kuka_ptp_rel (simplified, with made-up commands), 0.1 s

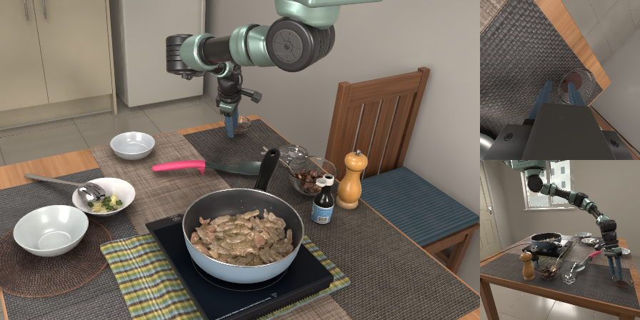R joints -26 71 110 76 -72 -47 -98, 554 -174 31, 22 -26 -94, 60 -72 34, 33. Torso joints 620. Camera -597 523 757, 72 -46 -53, -50 -86 7

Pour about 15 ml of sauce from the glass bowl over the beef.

GRIP(0.0)
